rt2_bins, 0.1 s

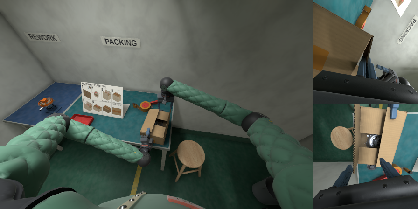R 719 -7 251, 0 0 -100, -13 99 0, 80. L 582 102 140, 100 -2 -4, 5 26 97, 3. Base. Head 5 46. Camera 145 8 877, 69 6 -72, 8 -100 0

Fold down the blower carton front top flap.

0 131 125 129 128 128 113 70 128 128 128 128 128 128 255 128 128 128 128 128
